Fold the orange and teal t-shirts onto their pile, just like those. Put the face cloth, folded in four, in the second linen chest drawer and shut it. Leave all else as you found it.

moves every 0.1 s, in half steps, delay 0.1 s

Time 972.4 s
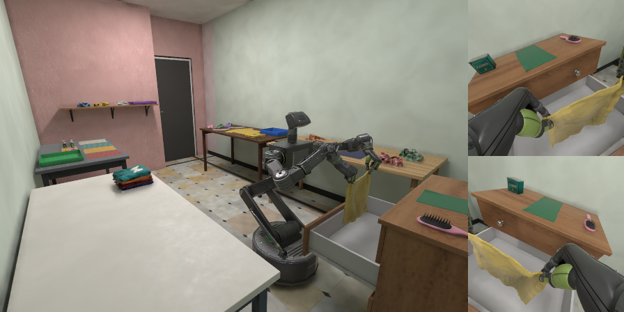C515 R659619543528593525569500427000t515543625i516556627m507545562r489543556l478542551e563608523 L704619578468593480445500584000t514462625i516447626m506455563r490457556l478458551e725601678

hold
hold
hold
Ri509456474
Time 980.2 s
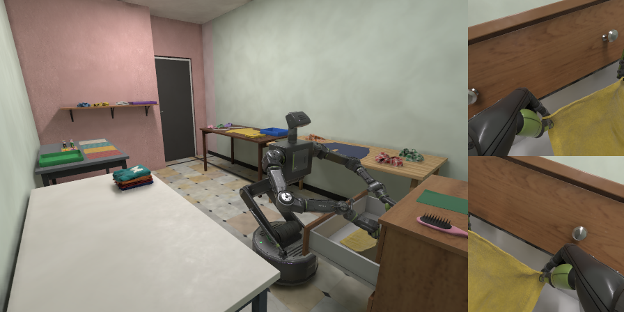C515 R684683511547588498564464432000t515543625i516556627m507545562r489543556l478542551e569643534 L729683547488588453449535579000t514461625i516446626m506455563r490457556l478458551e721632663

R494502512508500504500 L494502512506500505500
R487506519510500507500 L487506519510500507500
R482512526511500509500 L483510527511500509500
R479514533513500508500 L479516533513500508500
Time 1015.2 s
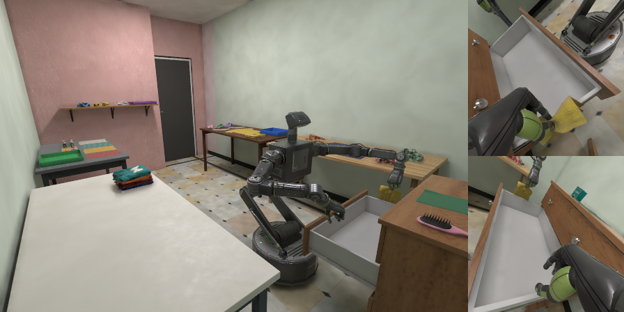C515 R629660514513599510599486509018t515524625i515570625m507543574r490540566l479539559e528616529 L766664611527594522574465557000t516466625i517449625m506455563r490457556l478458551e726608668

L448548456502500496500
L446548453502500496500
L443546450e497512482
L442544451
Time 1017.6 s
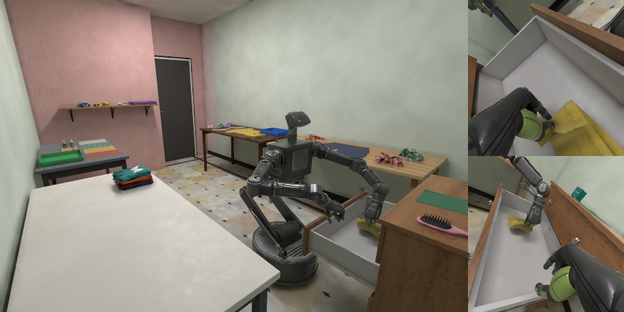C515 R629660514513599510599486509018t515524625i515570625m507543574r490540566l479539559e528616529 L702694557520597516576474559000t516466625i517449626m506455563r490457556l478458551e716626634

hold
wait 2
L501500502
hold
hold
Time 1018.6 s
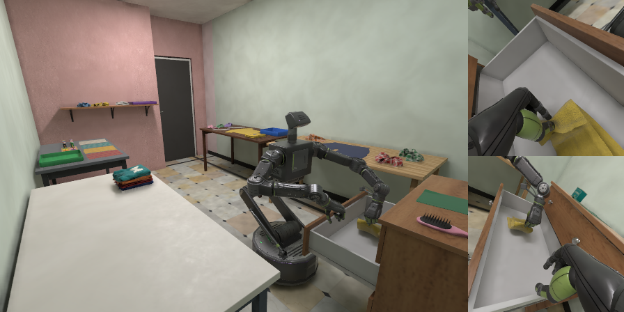C515 R630660515514599510598485510018t515524625i515570625m507543574r490540566l479539559e529616529 L703694558520597516576475559000t516466625i517449626m506455563r490457556l478458551e716626635

R530506520500494500500 L521496522495500506500
R531506522499494498500 L524496522495500506500
R532508524499492498500 L524498522495498506500
R535508524499492498500 L525498524495498506500
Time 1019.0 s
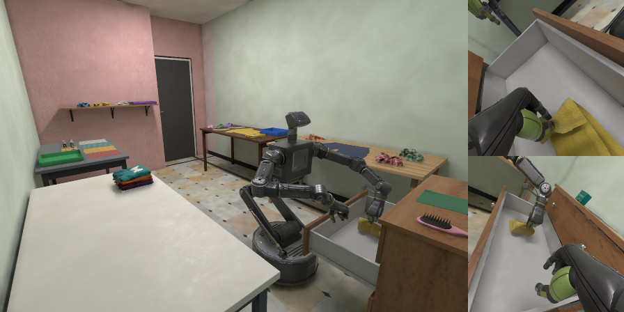C515 R637662519514599510598485514018t515524625i515570625m507543574r490540566l479539559e534618528 L708693562516598512577480561000t516466625i517449626m506455563r490457556l478458551e718627641

R538508524499492498500 L528498524495498506500
R539508526499492498500 L528496524495498506500
R539508526497492500500 L527498527495500506500
R540510528499492498500 L527502527495500506500
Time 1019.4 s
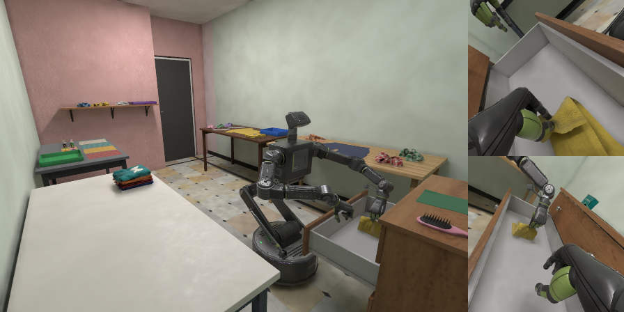C515 R645664524514598511597484521018t515524625i515570625m507543574r490540566l479539559e541620526 L714693567511599509577486563000t516465625i517448626m506455563r490457556l478458551e720627647

R540508528499492498500 L529506526495498506500
R536508526499492498500 L528508524495498506500
R536508526499492498500 L527510523495500506500
R535508524499492498500e533504498 L524514522495500506500
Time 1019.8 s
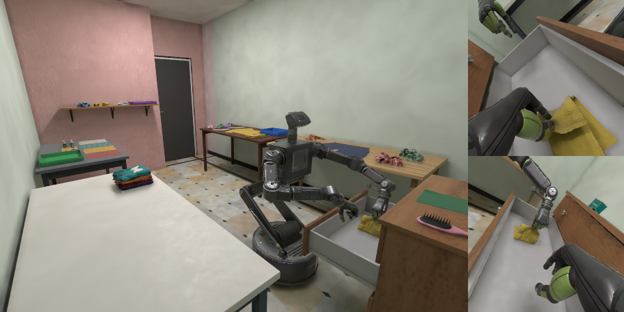C515 R654667529514598511595484527018t515524625i515570625m507543574r490540566l479539559e549623526 L720695572506600505577492564000t516465625i517448626m506455563r490457556l478458551e720629653

R534508522499494498500 L523514521496500505500e501502512
R531506519499494498500 L523514521496500505500i509539475
R528506522499494498500 L520514517496498505500
R526506518499494498500 L517514517495498504500
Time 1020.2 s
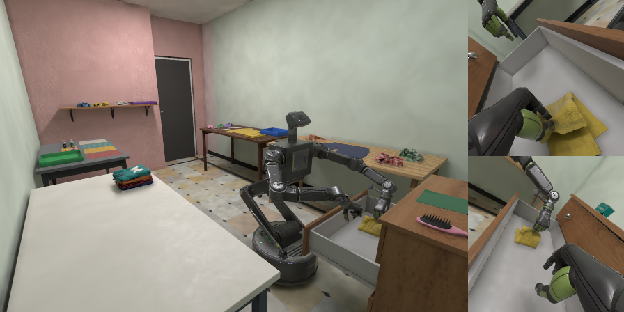C515 R661669534514598511593483532018t515524625i515570625m507543574r490540566l479539559e556624525 L725699576502600502577497564000t516465625i516448626m506455563r490457556l478458551e721630655

R521504515499496498500 L513512515497500502500t505460479
R511500509 L509506509498500501500
hold
hold
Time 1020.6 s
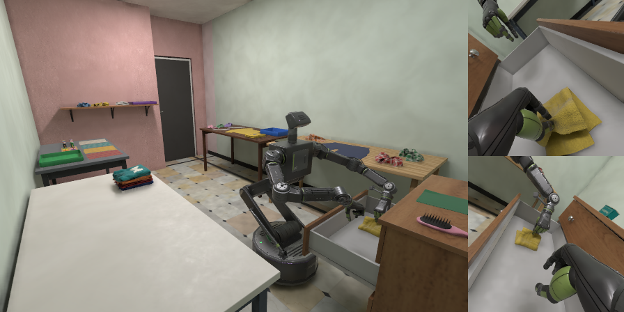C515 R665670537514598510592483534018t515524625i515570625m507543574r490540566l479539559e561625526 L728701579500600500576500564000t516465625i516448626m506455563r490457556l478458551e720632657

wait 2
Li509540475
R497498500 L497496500
R496498498
L497496500
hold
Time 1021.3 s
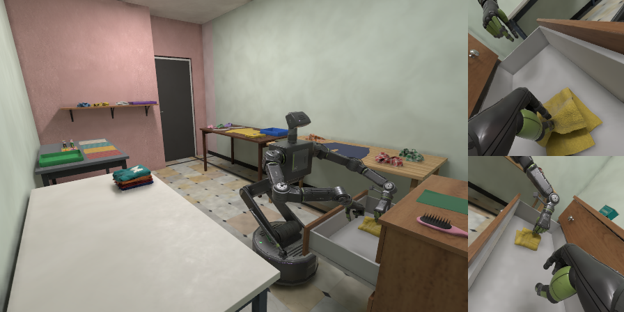C515 R665670536515598510592483534018t515524625i515570625m507543574r490540566l479539559e561625526 L727701578500600500576500564000t515464625i516447626m506455563r490457556l478458551e720632657

R498498501
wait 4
L500502503
L501508504
L504510505
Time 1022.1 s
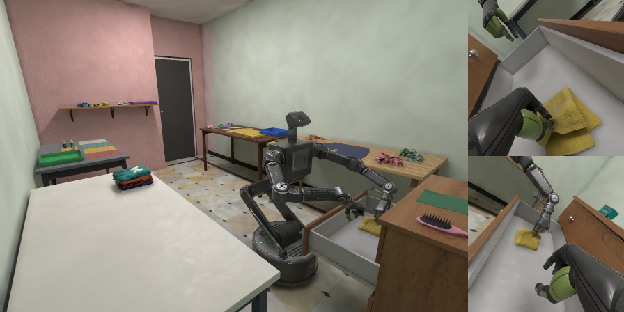C515 R665670536515598510592483534018t515524625i515570625m507543574r490540566l479539559e561625526 L727702579500600500576500565000t515464625i516447626m506455563r490457556l478458551e720632657

L504512505
L501514504
L501516504
L501518504
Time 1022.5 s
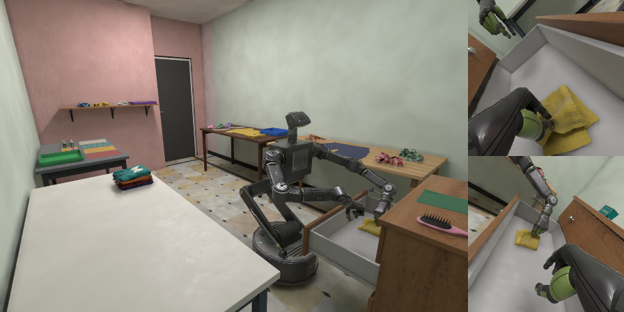C515 R665670536515598510592483534018t515524625i515570625m507543574r490540566l479539559e561625526 L728705579500600500576500565000t515464625i516447626m506455563r490457556l478458551e719633657

L501518504
L500516503
L500516503
L498514504
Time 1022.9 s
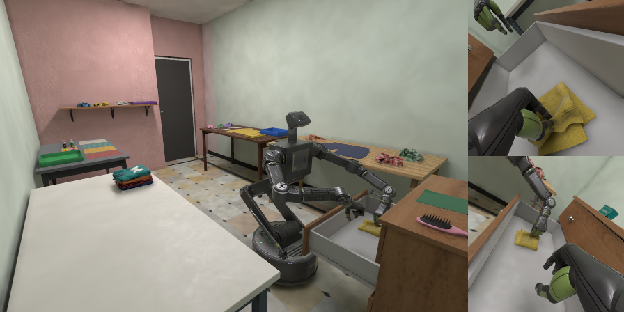C515 R665670536515598510592483534018t515524625i515570625m507543574r490540566l479539559e561625526 L729709580500600500576500564000t515464625i516447626m506455563r490457556l478458551e719635656

L500512503
R498498501 L500506503
hold
L498498501
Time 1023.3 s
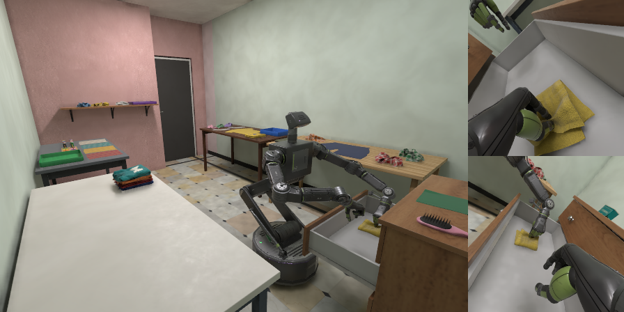C515 R665670536515598510592483534018t515524625i515570625m507543574r490540566l479539559e561625526 L729712581500600500576500565000t515464625i516447626m506455563r490457556l478458551e718636655

hold
Li509539475
Lt503475489i505524488m500501503r499501502l500501501
L498498501501500502500t500506499i500494499m500501506r500502507l501502505
Lt500528500i499467500m500502508r500502505l501502508
Lt500533500m500500505r500501503
L499498498t499528499i499465498m500500503r500500502
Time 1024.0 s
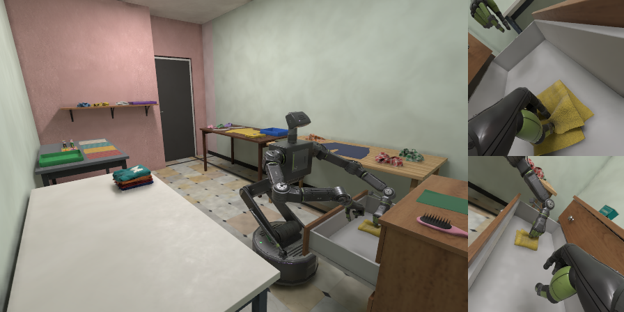C515 R665670536515598510592483534018t515524625i515570625m507543574r490540566l479539559e561625526 L729712581500600500576500564010t515472624i516438626m506457569r490459561l479460555e718637655

Lt500510499i500487498m500500504r500500502l500500502
Li500496500r500500502
Lt500498500i500503500m500500502r500500502
Lr500500502
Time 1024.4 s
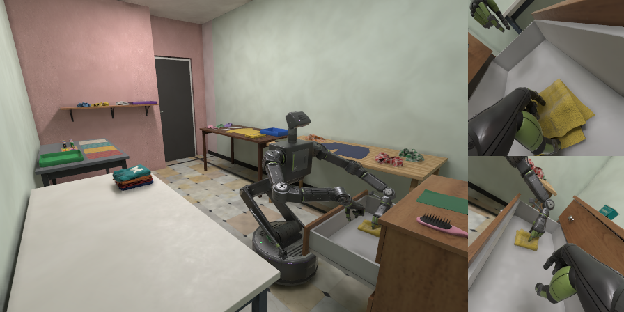C515 R665670536515598510592483534018t515524625i515570625m507543574r490540566l479539559e561625526 L729712581499600500576500564049t515497624i515409625m506457574r490460563l479461559e718637655

Li500501500r500500502
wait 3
L500498503500502500500
hold
hold
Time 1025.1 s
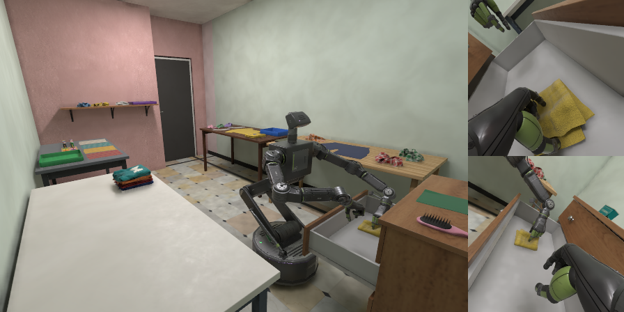C515 R665670536515598510592483534018t515524625i515570625m507543574r490540566l479539559e561625526 L729712581499600500577500564047t515496624i515410625m506457574r490460566l479461560e718637655

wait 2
L500496500
L500494500
hold
L498494501
L498494501
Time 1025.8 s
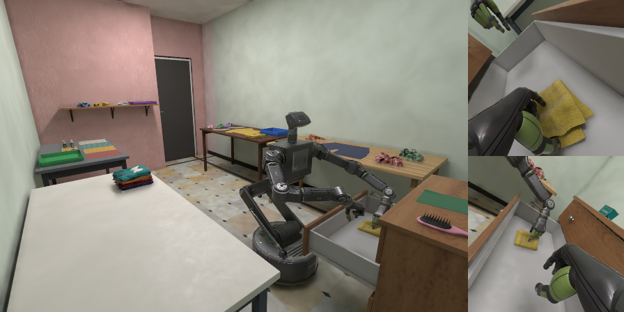C515 R665670536515598510592483534018t515524625i515570625m507543574r490540566l479539559e561625526 L729711581499600500577500564047t515496624i515410625m506457574r490460566l479461560e718636654

L500492500
L500492500
L498492501
hold
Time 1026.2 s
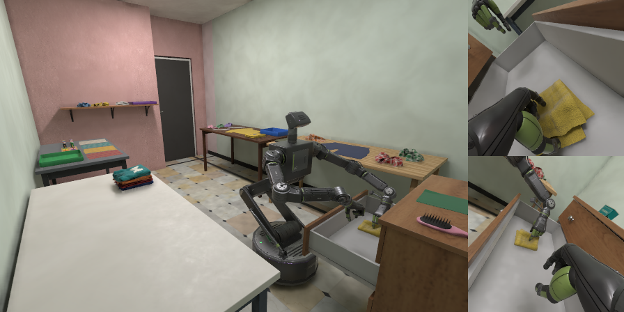C515 R665670536515598510592483534018t515524625i515570625m507543574r490540566l479539559e561625526 L729710581499600500577500564047t515496624i515410625m506457574r490460566l479461560e718636655

L498494501
hold
hold
hold
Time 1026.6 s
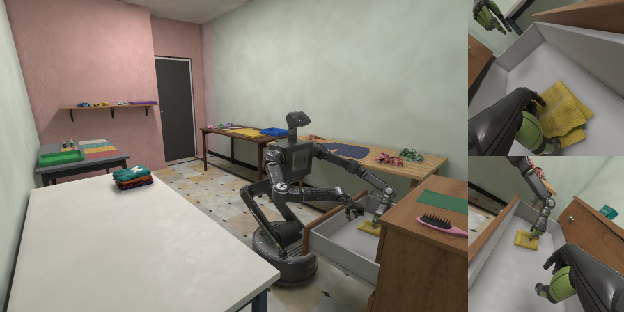C515 R665670536515598510592483534018t515524625i515570625m507543574r490540566l479539559e561625526 L729710581499600500577500564047t515496624i515410625m506457574r490460566l479461560e718636655

L498490501
L498480501
L498470501
L498464501
L498458501499498498500e512476513
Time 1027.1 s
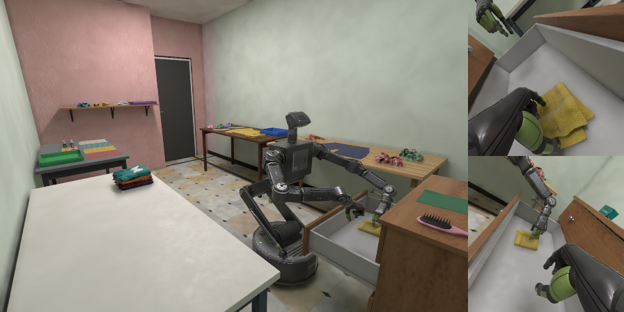C515 R665670536515598510592483534018t515524625i515570625m507543574r490540566l479539559e561625526 L729706581499600500577500564047t515496624i515410625m506457574r490460566l479461560e719634656

L497454500
L497450500
L496446495
L496444491
